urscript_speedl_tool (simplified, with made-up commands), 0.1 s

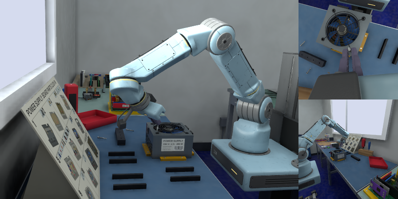R 35 279 957, 53 72 44, 64 0 -77, 8. Base. Camera 411, 1 21 98, 100 -6 0

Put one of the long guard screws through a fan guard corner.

speedl(in_tool([-0.006, -0.006, 0.021, -0.09, -0.04, -0.09]), a=5)
rq_move(236)
set_base([0.000, 0.000, 0.00])
